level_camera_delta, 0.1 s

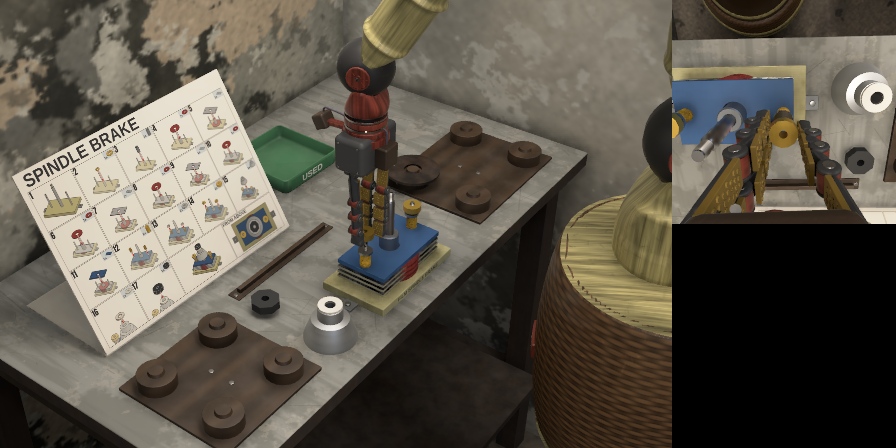R 38 942 1301, 0 100 0, -58 0 -81, 27. Base. Camera 1072, 0 58 81, 100 1 0

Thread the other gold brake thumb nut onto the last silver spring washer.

R501504499500500500491 B500500500
